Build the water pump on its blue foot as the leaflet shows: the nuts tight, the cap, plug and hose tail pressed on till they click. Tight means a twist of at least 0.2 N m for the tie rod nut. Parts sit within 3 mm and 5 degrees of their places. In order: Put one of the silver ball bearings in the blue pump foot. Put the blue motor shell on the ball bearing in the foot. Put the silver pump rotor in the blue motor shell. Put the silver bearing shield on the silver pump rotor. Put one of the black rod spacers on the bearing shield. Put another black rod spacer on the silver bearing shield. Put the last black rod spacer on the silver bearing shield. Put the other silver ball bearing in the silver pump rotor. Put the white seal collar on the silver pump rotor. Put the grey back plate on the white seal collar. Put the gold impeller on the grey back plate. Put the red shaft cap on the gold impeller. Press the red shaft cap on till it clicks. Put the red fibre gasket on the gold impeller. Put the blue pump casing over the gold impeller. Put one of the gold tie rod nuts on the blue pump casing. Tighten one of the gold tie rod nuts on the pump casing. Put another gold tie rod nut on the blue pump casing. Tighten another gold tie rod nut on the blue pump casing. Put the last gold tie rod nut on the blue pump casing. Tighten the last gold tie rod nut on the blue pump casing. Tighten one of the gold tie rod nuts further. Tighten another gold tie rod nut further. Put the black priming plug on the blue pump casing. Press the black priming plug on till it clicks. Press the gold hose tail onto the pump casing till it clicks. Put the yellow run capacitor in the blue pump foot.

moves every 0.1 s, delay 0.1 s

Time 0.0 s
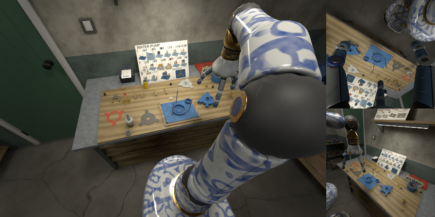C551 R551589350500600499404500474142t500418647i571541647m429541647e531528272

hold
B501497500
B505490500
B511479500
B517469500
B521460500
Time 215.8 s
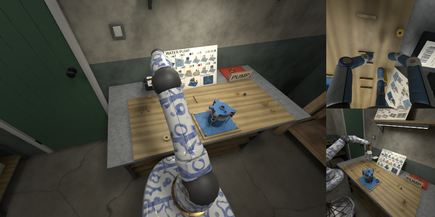C551 R487649412501600499515501599040t500471647i524514647m476514647e499567335

R466525518
R475522514
R486513508
R496505503
hold
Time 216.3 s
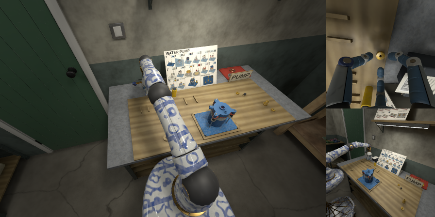C551 R471661420501600500514500599041t500471647i524514647m475514647e494589343

hold
hold
hold
R503506499500499501500
R505513499
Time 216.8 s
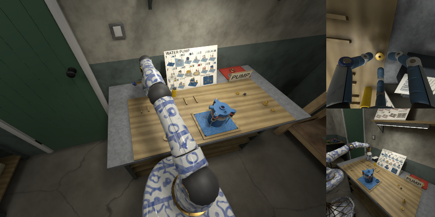C551 R471661421500600500514500599041t500471647i524514647m475514647e494589343

R503515499
R501514499
R500508500
hold
R500500500
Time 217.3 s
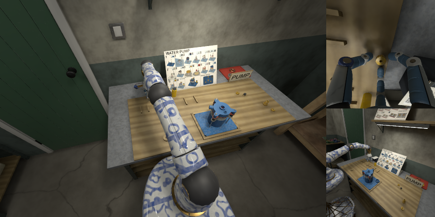C551 R472667420500600500513500599041t500471647i524514647m475514647e494589343

hold
Rt500503500i498499500m503498500
Rt500506500i496497500m505497500
hold
Rt500506500i496497500m505497500
Rt500505500i496498500m505497500
Rt500505500i496498500m505497500
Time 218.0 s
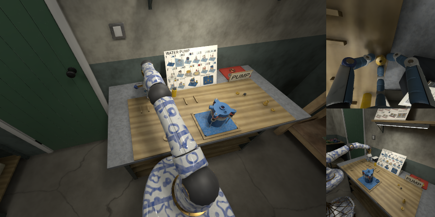C551 R472667420500600500513500599030t500477647i521512647m480512647e494589343

Rt500505500i496498500m505497500
Rt500501500i499500500m505497500
Rm505497500
Rt500505498i495496498m504497498
Rt500511495i488492494m509495494
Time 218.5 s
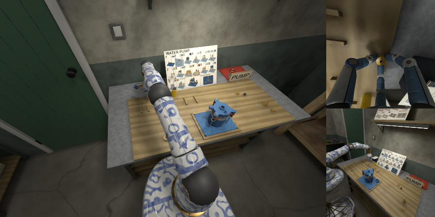C551 R472667420500600500514500599022t500481647i519511647m486508648e494589343

Rt500512495i486491493m510494493
R501497500
R503485499500496500500m510494494
R507473497500492500500
R520466492500484500500i487491493m511494494
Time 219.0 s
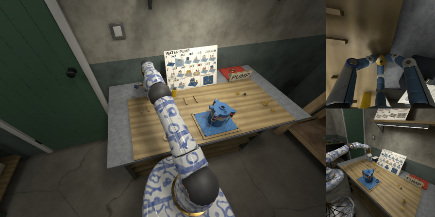C551 R472665420500600500511500599019t500483647i517511647m487507646e494587343

R534465487500477499500t500511495i486491493e511456485
R543467483499473499500t500512495i485490492m512494494
R546471482499472500500t500513494i484489491m513493493
R548475482499473500500t500514493i483488490m514492492
R549477481500473499500
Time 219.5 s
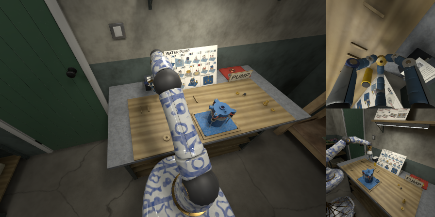C551 R490648414499600500470500595019t500483647i517511647m487508646e502566335

R549478481500472499500
R550479481499472499500t500513494
R551480481499473499500
R550481481499473499500
R550482480500472499500
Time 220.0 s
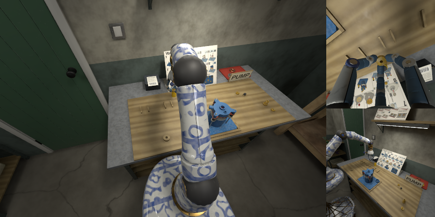C551 R516636404499600500427499568019t500483646i517511646m487508646e517550325

R551483480500472499500
R551484480499473499500
R550484481499473499500
R551485481499472499500
R551486480499472499500
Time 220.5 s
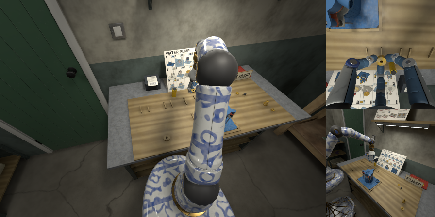C551 R544627393500600500403500523019t500483646i517511646m487508646e530542316

R551488480500473499500
R550491481500474499500
R543496483499482499500
R534500487499491500500
R519501493500497500500
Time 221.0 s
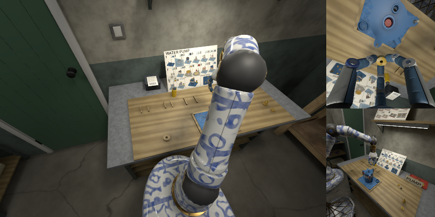C551 R570622383500600500403500477019t500483646i517511646m487508646e540540310

Ri484487490m514493492
R500500500
hold
R500501500499500499500
R497508501497500498500
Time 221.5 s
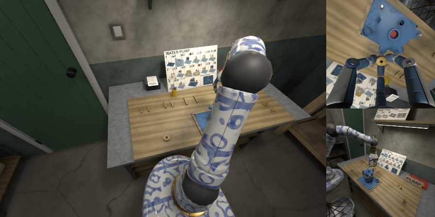C551 R575622382500600500403500475019t500483646i518510646m488508646e542540310

R496516503496500497500
R497516503497500498500
R499511501
R500508499
R500507500
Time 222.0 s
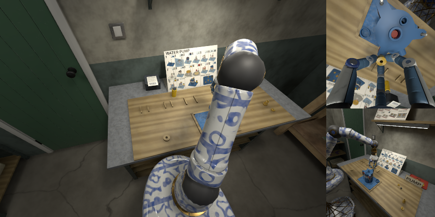C551 R574628382503600495403502475019t500483646i518510646m488508646e542542313

R500508500
R500509500
R500506500
hold
Rt501514493m513493493
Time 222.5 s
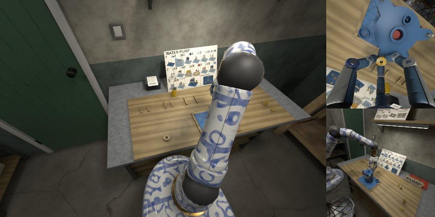C551 R574632382503600496403502475018t500483646i517510646m488508645e542543314

hold
R500502499500504500500
R501502500500523500500e495502505
R502502500500544501500
R502502499500554501500t501513494m512492494
R501502499500556500500
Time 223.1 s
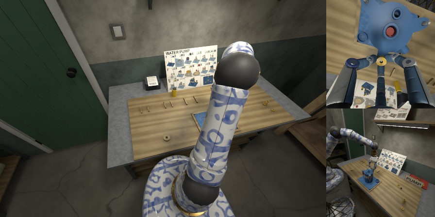C551 R575632382501600495400502507018t500483646i518510646m488508646e541543316

R501502498500557500500
R501502498500557501500
R500502498500556501500t501514493i483489490
R500502498500556501500t501514493
R499502498500557501500t501514493
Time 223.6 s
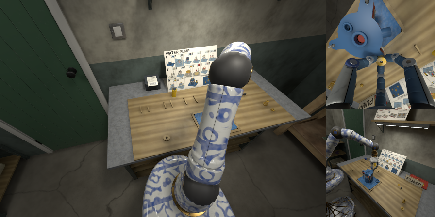C551 R575632382496600496456502590019t500483646i518510646m487508646e538544318

R499502498500557501500t501513494e488500502
R498502498500556500500
R498502498500556500500
R498502499500556501500
R497502499500557501500t501513494
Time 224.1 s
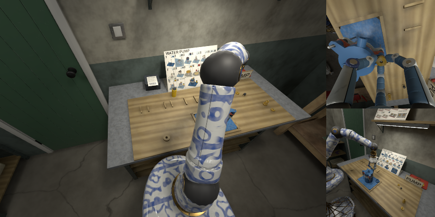C551 R575632381495600501555502583019t500483646i517511646m487508646e532544318

R497502500501556501500
R497502500501556501500
R497501500500556501500e481504506
R497502501500556501500t501513494
R497502502500556500500t501513494
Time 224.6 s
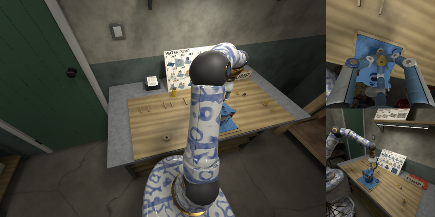C551 R574632381498600505600502494019t500483646i517511646m487508646e524544319

R497502502500557500500t501513494
R498502502500556500500t501513494m512492494
R498502502500556501500t501513494
R498502503500557501500t501513494
R499502503500553500500t501513494
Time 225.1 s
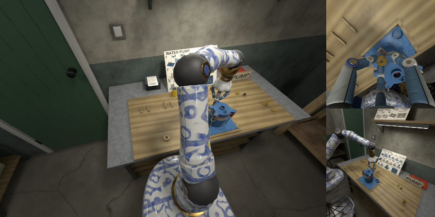C551 R574632381504600504545502411019t500483646i518510646m487508646e515549324

R499502502500533500500t501513494
Rt501513494
R499501501500502500500t501513494
Rt501513494
Rt501513494m511493494
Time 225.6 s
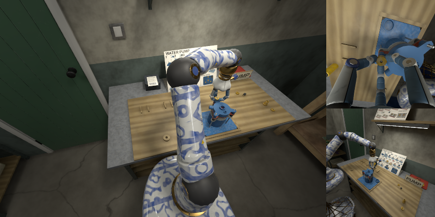C551 R574632382505600501496502400019t500483646i518510646m487508646e511553328

Rt501510495i487491493m508494495
Rt500504499i495497498m503498499
R499502501500499500500t500499500i501500500m499500500
R500502500500497500500t500499500i501500500m499501500
R500501500500491500500t500498500i501500500m498501500
R501498500499473502500t500498500i501501500m498501500
R502496499497455505500t500496500i503501500m497502500e519494497
R502497499497447503500t500497500
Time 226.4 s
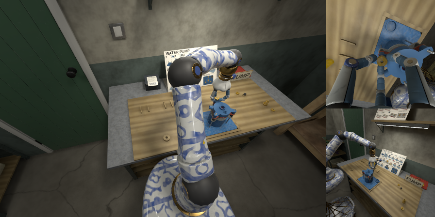C551 R574632381504600502515501401024t500481647i520512647m485509646e514551326

R501499499499445501500i501500500m497502500
R500499499500445500500t500499500i499500500m497501500
R501500499500445500500t500499500i498499500m497501500
R501500499500445500500
R502499499500445500500t500499500
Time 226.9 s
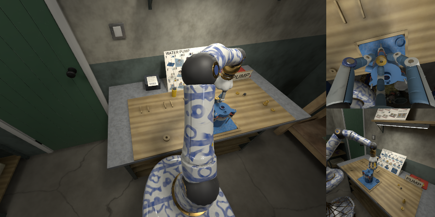C551 R574632381500600500592500461030t500478647i521512647m481511646e522547323

R502499499500445499500
R501500500500445499500
R501500500500444500500
R501500500499445500500
R501500501499445500500e508498497
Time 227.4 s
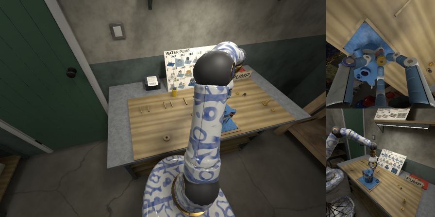C551 R575632381500600500580500560031t500477647i520512647m480512646e529544318

R501500501500445500500
R500500501500445500500
R501500501500445499500
R500500501500445499500
R500500501500445500500
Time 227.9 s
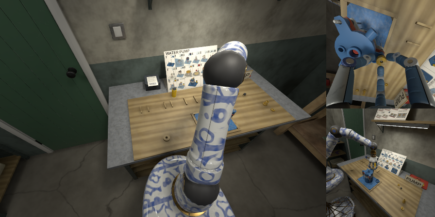C551 R575632381500600500489500599031t500477647i520512647m480512646e534542316

R500499501500444500500
R500499501500445499500
R499500500499445499500
R499500500499445499500
R499500501500445500500
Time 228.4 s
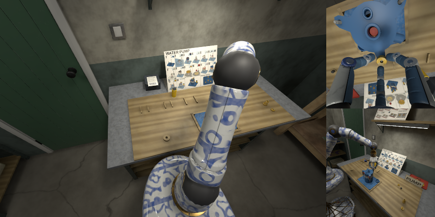C551 R575632382500600500409500542031t500477647i520512647m480512646e540542314

R499500500500448500500
R499500500500467500500
hold
hold
hold
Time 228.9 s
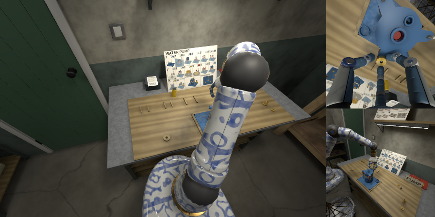C551 R575632382500600500404500472031t500477647i520512647m480512646e543541312

Rt500505500i496498500m504498500
R499500500
Rt500505500i495497500
Rt500505500i499500500m504498500
Rt500500499m504498501
R500500501500504500500t500500499i500500499m504498500
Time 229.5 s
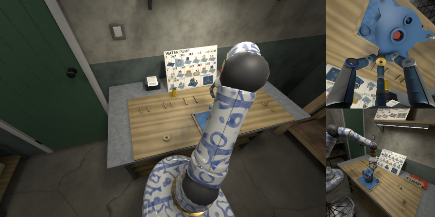C551 R574632382500600500404500473023t500481647i518510647m484510646e543541312

R500500500500523500500t500504499i495497498m502498499
R501500500500544500500t500510497i489494495m507495495e490501504
R501500500500554500500t500513495i483491492m512492492
R500500500500556500500t500513494i482491491m514491491
R500499499501556501500m512491492
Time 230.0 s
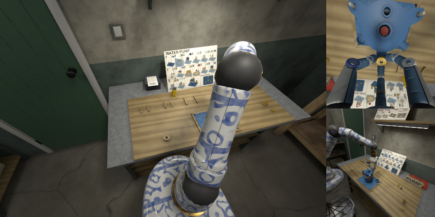C551 R575632382500600500404501527020t500483647i518510647m486509646e540542314

R500499499501556501500
R500499499500556501500i484491492
R500499499500557500500
R500499499500557500500
R499499499500556501500
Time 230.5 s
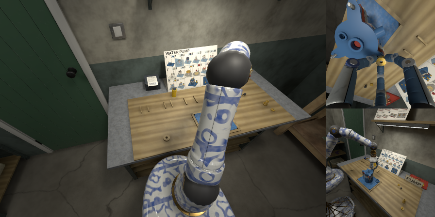C551 R575632381500600500476500597019t500483647i517510647m486508646e535542315

R499499499501556501500e487503506
R499499499501556500500
R499499499500556500500
R499499500500556501500
R498499500500557500500
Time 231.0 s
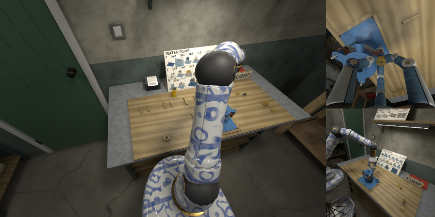C551 R575632381500600500573500569019t500483646i517510647m486509646e529544318

R498499500500557500500
R498499500500556500500
R499499500500557500500i485489491m514492492
R498499500501556500500
R498499501501556500500e485509509
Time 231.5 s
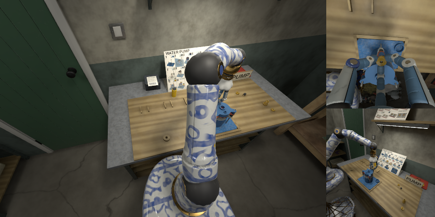C551 R574632381500600500595500469019t500484646i517510647m486509646e523547322

R499499501500556501500
R499500501500556501500
R499500501500557500500
R499499501500553500500
R499499501500533500500i483491491m511490493
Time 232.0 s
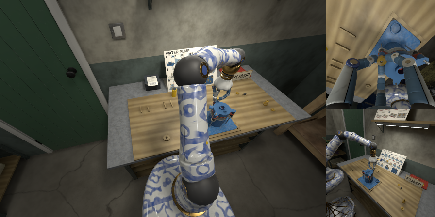C551 R574632381500600500520500402019t500484646i518509647m487510646e516552327

hold
hold
hold
Rt500506498i491496496m506495497
R500499500500498501500t500499500i500499500m501500500
R500499500500496500500i501500500m499500500
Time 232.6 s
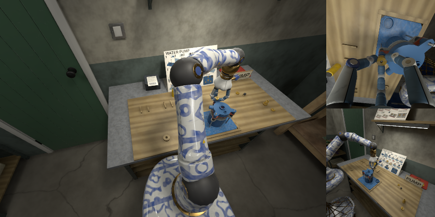C551 R574632382501600500491500400019t500484646i519510647m487510646e514554329

R500500500500491500500t500498500i501501500m498501500
R500500499500473500500i501501499
R501500498500455500500t500497500i502501500m498501500e509491493
R501499498500446500500t500497500i503501500m497502500
R501499499500445499500t500496500i502501500m497501500
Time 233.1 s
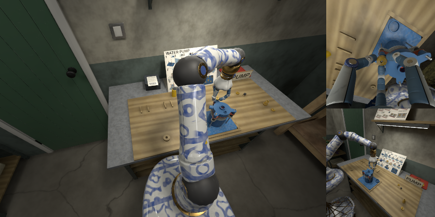C551 R574632381500600500530500405025t500481647i521511647m485511646e516551327

R501500499500444499500i499500500m497501500
R501500499500444500500m497500501
R501500499499445500500
R501499499500445499500
R501499500500444500500m499500500
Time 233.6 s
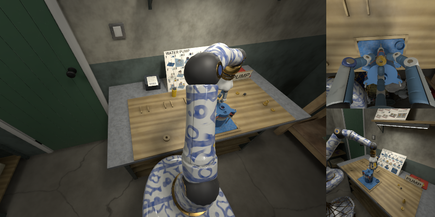C551 R574632381500600500597500478030t500477647i521512647m481512647e523546322

R501499500500444500500
R502500500500445499500
R501500500500445499500e508498496
R501500500499444500500
R501500501499445500500
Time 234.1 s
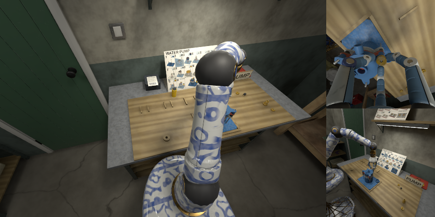C551 R575632381500600500568500573031t500477647i521512647m480512647e530543318

R501499501500445500500
R500500501500445499500
R500500501500445499500
R500500501500444500500
R500499500500444500500
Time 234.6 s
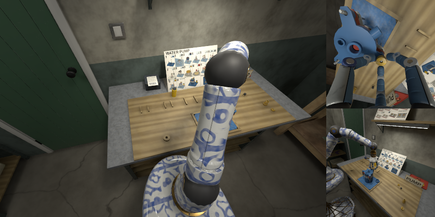C551 R575632381500600500471500596031t500477647i521512647m480512647e535542315

R500500500499444499500
R499500501499445499500
R499500501500445500500
R499500500500445500500
R499500500500448499500
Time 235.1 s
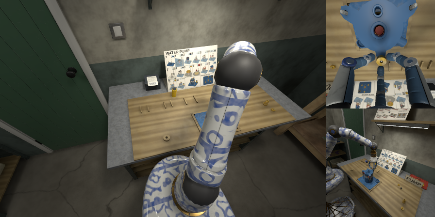C551 R575632382500600500403500523031t500477647i521512647m480512647e541541313

R499500500500467499500
hold
hold
hold
Rt500506500i494497500m504497500
